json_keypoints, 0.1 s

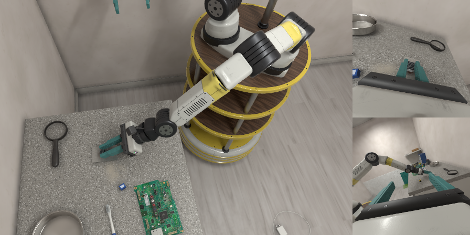R 358 -418 241, 72 69 -7, 68 -72 -13, 110. L 833 -194 28, 61 -60 -52, -70 -72 0, 23. Camera 1054 195 953, -45 -24 -86, -55 83 6
{"right": {"points": [272.2, -501.0, 249.2, 313.7, -371.0, 249.2, 402.6, -464.3, 232.5]}, "left": {"points": [759.5, -122.8, 90.7, 817.9, -209.8, 28.3, 847.8, -179.1, 28.3]}}

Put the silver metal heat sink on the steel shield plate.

{"right": {"points": [272.2, -501.0, 249.2, 313.6, -371.0, 249.1, 402.6, -464.3, 232.6]}, "left": {"points": [759.3, -122.5, 87.6, 820.2, -207.5, 25.8, 845.8, -181.2, 25.8]}}
